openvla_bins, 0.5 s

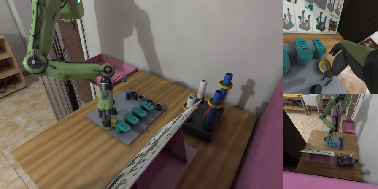R -150 113 840, 0 82 57, -6 57 -82, 71, tips 15 4 124, 24 90 125, 7 90 125, -10 40 66. Base. Camera 662, 0 -79 -61

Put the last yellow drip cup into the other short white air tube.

128 129 130 129 134 134 189 128 128 128 128 128 128 128 128 128 128 128 128 128 128 128
